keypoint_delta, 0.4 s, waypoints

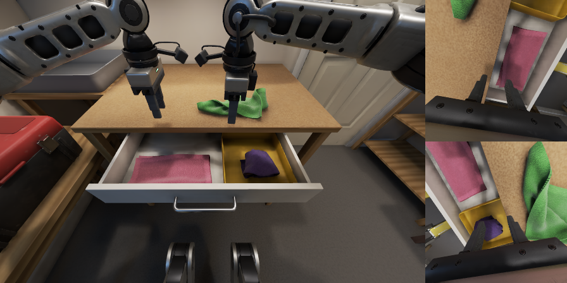R 55 239 332, 0 100 0, 12 0 99, 47. L -154 235 347, 0 100 0, 3 0 -100, 39. Base. Head 0 47. Camera 423, 0 73 68, 100 0 0

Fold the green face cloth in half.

R579499556489499492508499507 L575493567503500496500500508 B500500500
